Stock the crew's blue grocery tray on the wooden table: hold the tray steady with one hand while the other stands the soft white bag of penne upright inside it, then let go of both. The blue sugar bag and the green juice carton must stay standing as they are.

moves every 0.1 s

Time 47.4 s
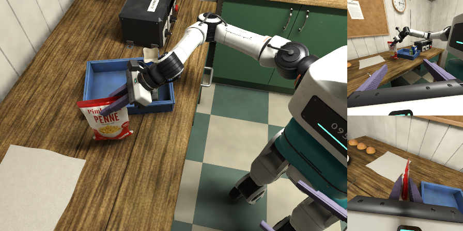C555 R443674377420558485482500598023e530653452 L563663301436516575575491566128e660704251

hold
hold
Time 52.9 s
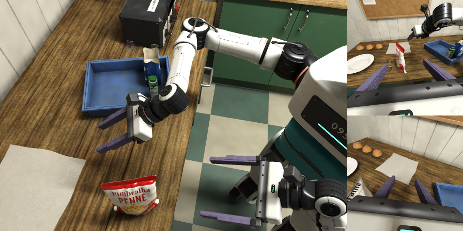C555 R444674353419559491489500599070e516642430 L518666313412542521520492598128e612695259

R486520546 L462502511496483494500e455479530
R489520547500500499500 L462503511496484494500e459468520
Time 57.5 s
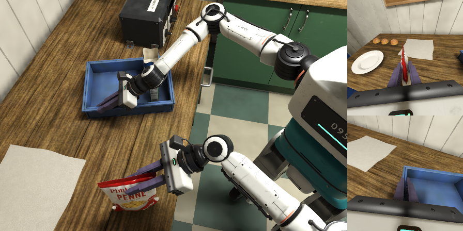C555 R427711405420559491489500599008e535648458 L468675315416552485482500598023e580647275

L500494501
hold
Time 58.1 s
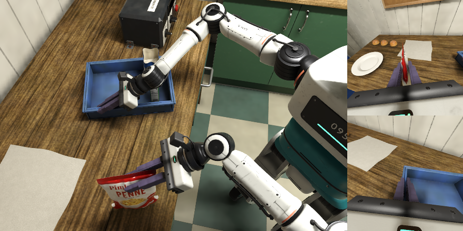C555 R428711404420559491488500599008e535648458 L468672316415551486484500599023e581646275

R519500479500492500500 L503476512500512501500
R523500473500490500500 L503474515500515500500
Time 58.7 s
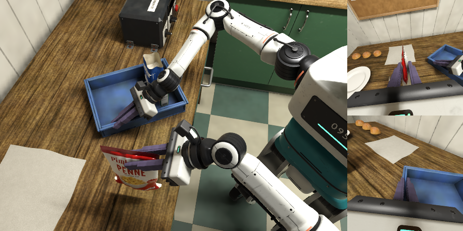C555 R444711387425559471464500593008e540647462 L471659327416551517519500598023e583642269

R532501465500484500500 L505490519500518500500
R532501465500484500500 L505492519500518501500
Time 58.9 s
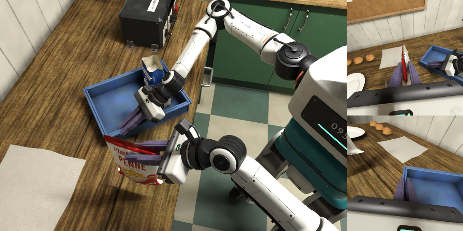C555 R452711378429559460451500587008e540647462 L472656332420552531536500593023e583641268

R532501466500484500500 L506494519500518501500
R532501466500484500500 L506495518500517501500
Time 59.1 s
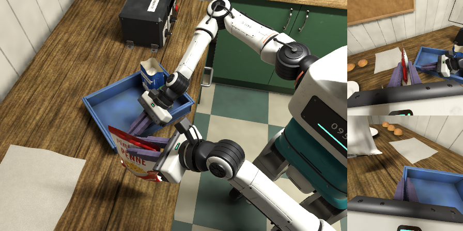C555 R459711370435559452441500581008e541647463 L473655337425552541548500588023e583642268

R532501467500485500500 L506497518500517500500
R532501467500485500500 L506498517500517501500
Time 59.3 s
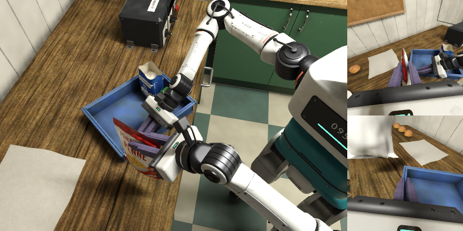C555 R466711363441559445432500573008e541647463 L474655341431552551559500581023e583643269

R532501467500485500500 L505498513500513501500
R532501467500485500500 L504498508501508501500
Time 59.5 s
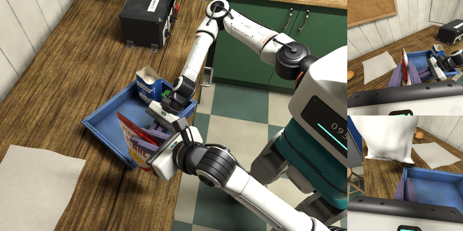C555 R473711356448559438423500564008e540647462 L476655343436551557566500575023e582644271

R531501468500487500500 L502498505501504501500
R533501467500486500500
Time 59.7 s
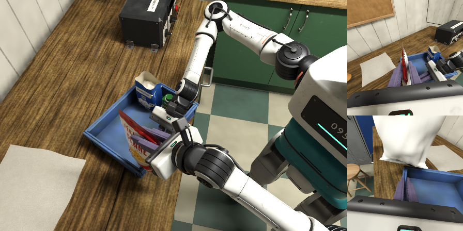C555 R480711350454559434418500557008e538648461 L476655344437551558568500573023e582645272

R533501466500485500500
R533501467500485500500e487501489 L500499498500500500500
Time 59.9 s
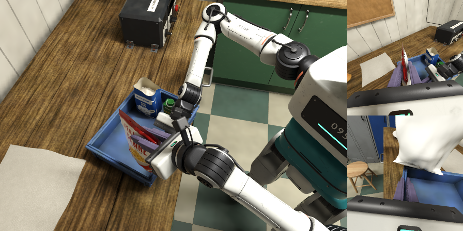C555 R487711343462559429412500547008e536649459 L476655344437551558568500574023e582645272

R534501466500485500500e485500486
R533501467500485500500
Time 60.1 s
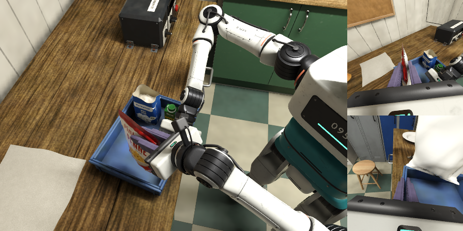C555 R494711336470559425407500537008e533649456 L476655344437551558568500573023e582645272

R532501469500486500500
R528501473499487500500
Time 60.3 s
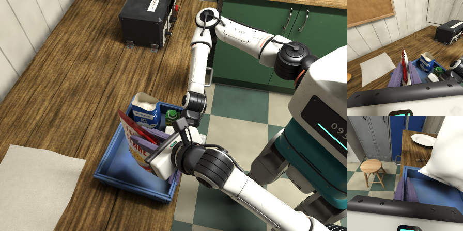C555 R500711330477559423404500528008e530650453 L476655344437551558568500573023e582645272

R522501479499490500500
R516501484499493500500
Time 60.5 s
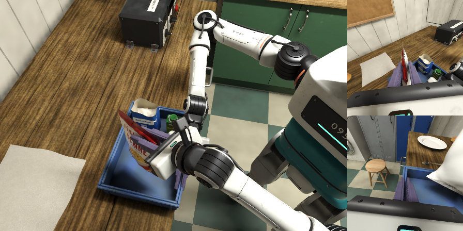C555 R504711326482559422403500522008e528650450 L476655344437551558568500573023e582645272

R509501491499496500500
hold
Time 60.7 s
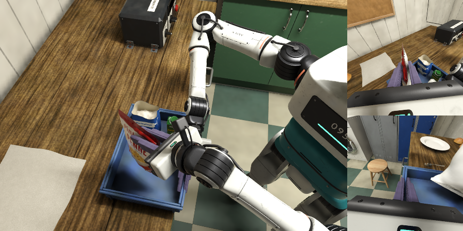C555 R506711325483559421402500520008e527650449 L476655344437551558568500573023e582645272

R501501498
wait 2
L501509500
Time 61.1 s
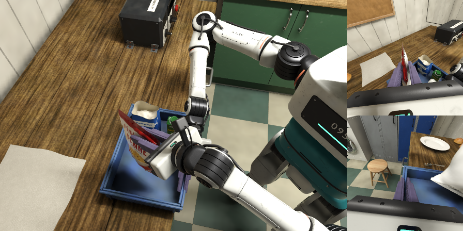C555 R506711325483559421402500520008e527650449 L476655344437551558568500573023e582645272

L501520500
L500533500
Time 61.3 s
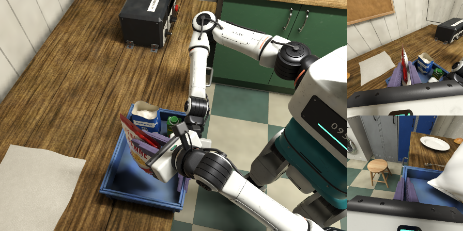C555 R506711325483559421402500520008e527650449 L476661344437551558568500574023e582648271

L500541500
L501540501
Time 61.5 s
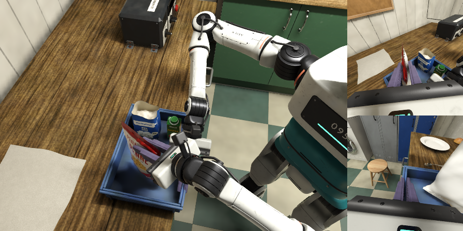C555 R506711325483559421402500520008e527650449 L475671344437551558568500574023e583653271

L501531501
L501522500
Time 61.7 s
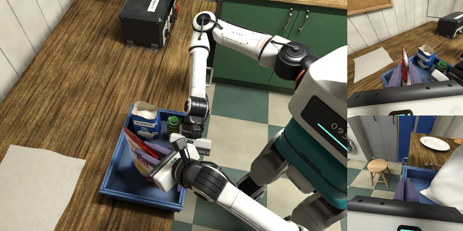C555 R506711325483559421402500520008e527650449 L476676344437551558568500573023e583657270

L501515499
L501507500
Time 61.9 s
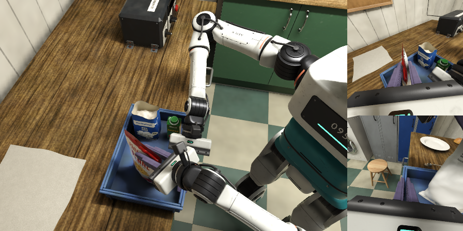C555 R506711325483559421402500520008e527650449 L476680344437551558568500573023e584659270

hold
hold
R501501498500499500500 L500501499500499500540
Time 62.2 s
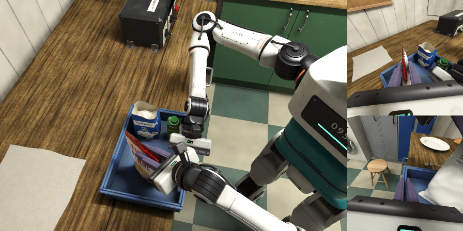C555 R506711325483559421402500520008e527650449 L476681345437551558568500573023e584660270

L500502499500499500540
L500502499500500500540
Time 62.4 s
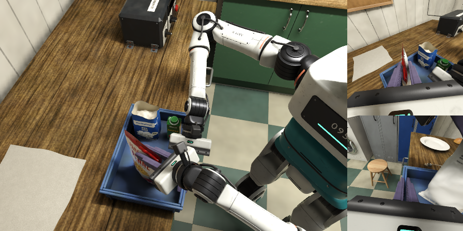C555 R506711325483559421402500520008e527650449 L476681345436551558567500574023e584660270

L500502499500500499540
L500502499500500499540
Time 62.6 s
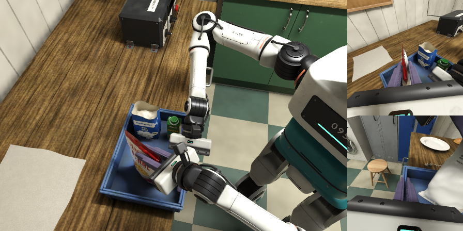C555 R506711325483559421402500520008e527650449 L476681345436551558567500574023e584660270

L500502499499500499540
L500502500499500500540
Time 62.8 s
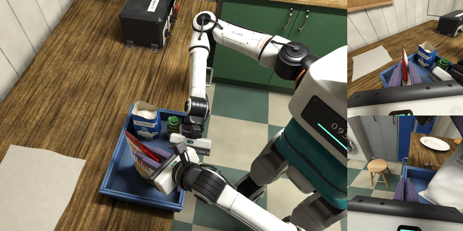C555 R506711325483559421402500520008e527650449 L476681344437551558567500574023e584660270

L500502499500500500540
L500501499500500500529
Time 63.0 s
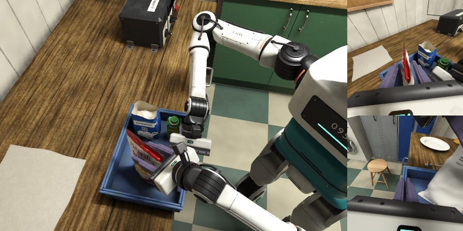C555 R506711325483559421402500520008e527650449 L476681345437551558568500574052e584660270

hold
L500499500
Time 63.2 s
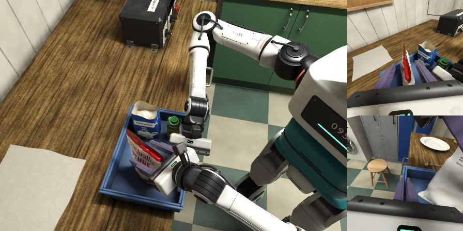C555 R506711325483559421402500520008e527650449 L476681344437551558568500574070e584660270

hold
hold
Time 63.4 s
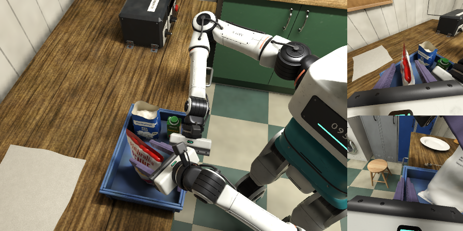C555 R506711325483559421402500520008e527650449 L476681344437551558568500574070e584660270

hold
L506495495
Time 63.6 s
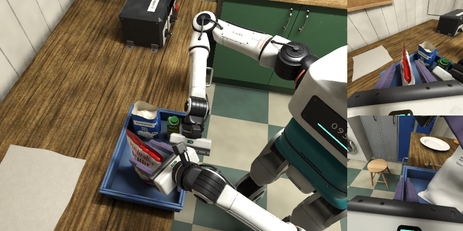C555 R506711325483559421402500520008e527650449 L476681344437551558568500574070e584660270

L513490488
L520484481
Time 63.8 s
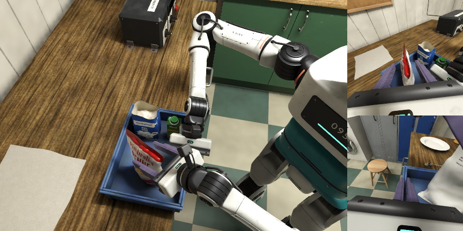C555 R506711325483559421402500520008e527650449 L478679342436551558567500574070e586659267

L525480477
L528477474
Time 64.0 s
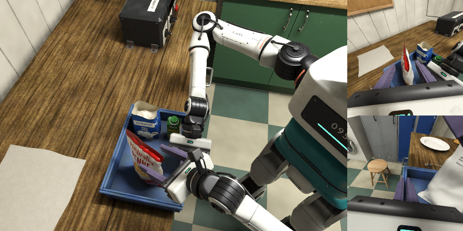C555 R506711325483559421402500520008e527650449 L485673336436551558567501574070e589658260

R500501499 L529477474
R495501503500501500500 L529477474
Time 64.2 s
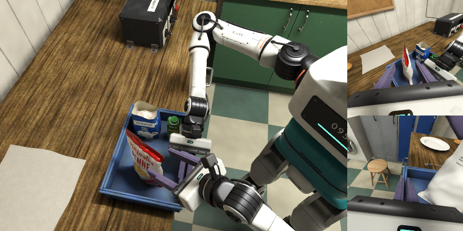C555 R506711325483559421402500520008e527650449 L492668330436551557567501574070e594657253

R489501509500504500500 L528478476
R478501519500508500500 L522482481
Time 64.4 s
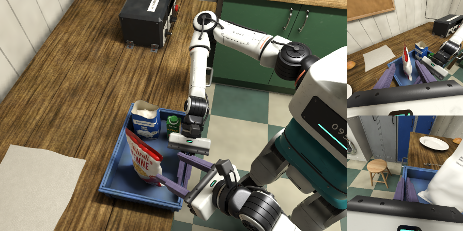C555 R504711326482559421402500522008e528650450 L498663324436551558567501574070e598655247

R469501528500512500500 L515488487
R464501533500515500500 L508494494
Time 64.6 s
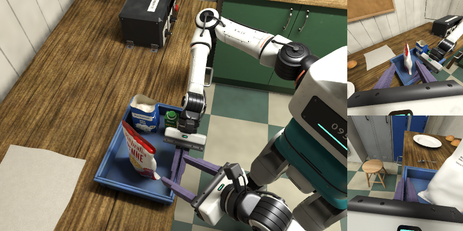C555 R498711331476559423405500530008e530650453 L500661322436551558567500574070e601654244

R463501536500516500500
R461501537500517500500
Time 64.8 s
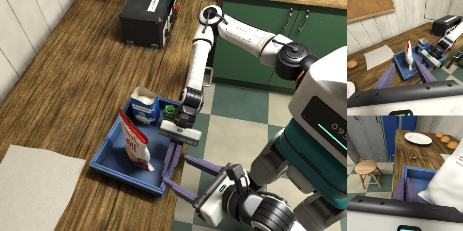C555 R491711338468559426408500540008e533649456 L501661321436551558567500574070e602654244

R461501538500518500500
R462501537500517500500
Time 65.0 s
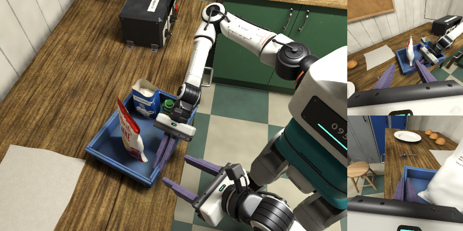C555 R484711345459558430414500550008e536649459 L501661322437551558568500574070e601654244

R463501537501517500500
R463501537501517500500
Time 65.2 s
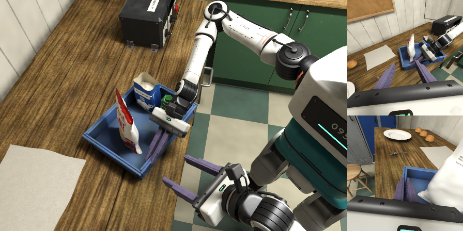C555 R478711350454558433418500557008e538648461 L501661322437551558568500574070e601654244

R463501538501517500500
R464501538501517500500
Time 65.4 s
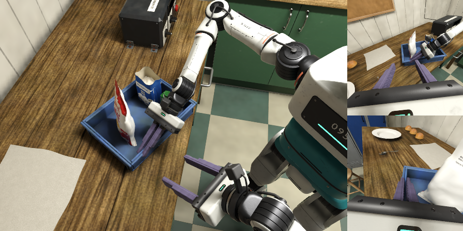C555 R471711357446558439425500566008e539648462 L501661322437551558568500574070e601654244

R464501538501517500500
R464501538501516500500
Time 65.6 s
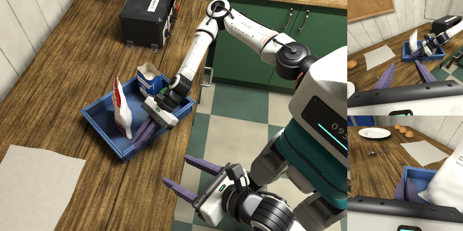C555 R462711366438558447435500576008e540647462 L501661322437551558568500574070e601654244

R464501539501516499500
R465501539501517499500
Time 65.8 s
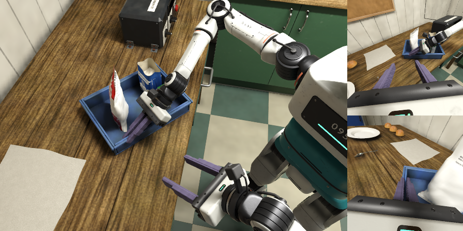C555 R457711371434558452441500581008e541647463 L501661322437551558568500574070e601654244

R465501539501517500500
R466501539501517500500
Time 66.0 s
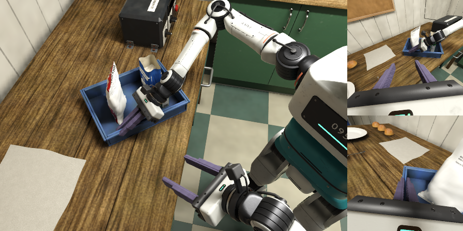C555 R450711379429558460451500587008e540647462 L501661322437551558568500574070e601654244

R466501538501517499500
R466501538501517499500
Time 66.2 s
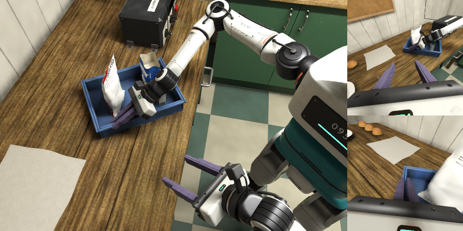C555 R443711386425558468461500592008e539648462 L501661322437551558567500574070e601654244

R468501537501516499500
R471501535501514500500e492500494
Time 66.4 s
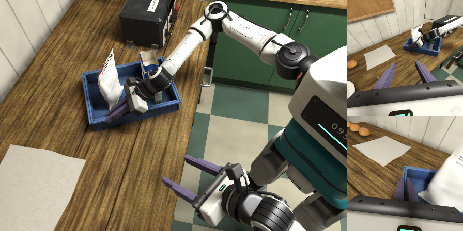C555 R434711395422558478473500596008e538648461 L501661322437551558567500574070e601654244

R475501531501513500500e492500494
R480501525501511500500e492500494
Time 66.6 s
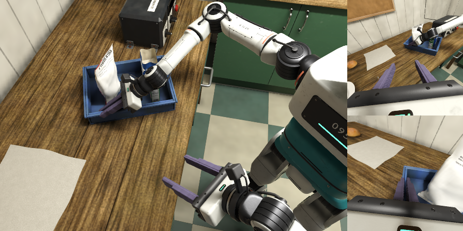C555 R430711400421558483479500598008e536648459 L501661322436551558567500574070e602654244

R486501518500508499500
R492501511500505500500
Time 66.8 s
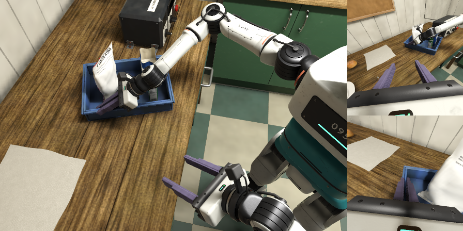C555 R427711403420559488485500599008e535648458 L500661322437551558567500574070e601654244

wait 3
R500500500500500500500
hold
hold
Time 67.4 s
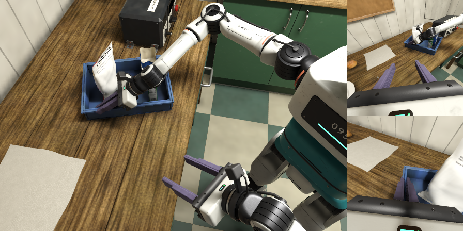C555 R426711404420559488485500599008e535648458 L500661322437551558568500574070e601654244

hold
R500500500500500500526
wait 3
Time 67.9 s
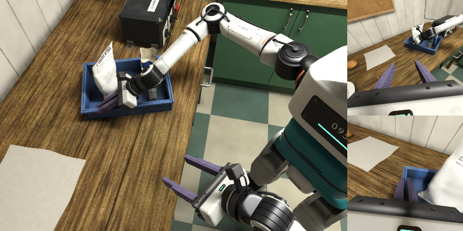C555 R426711404420559488485500599008e535648458 L500661322437551558568500574070e601654244

hold
R500500500
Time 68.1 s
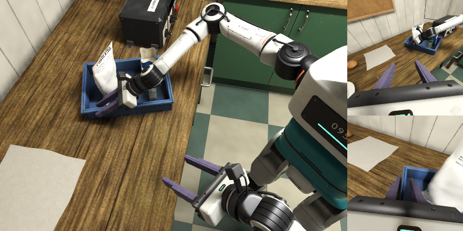C555 R427711404420559488485500599034e535648458 L500661322437551558568500574070e601654244

hold
hold
R501497500500501500500
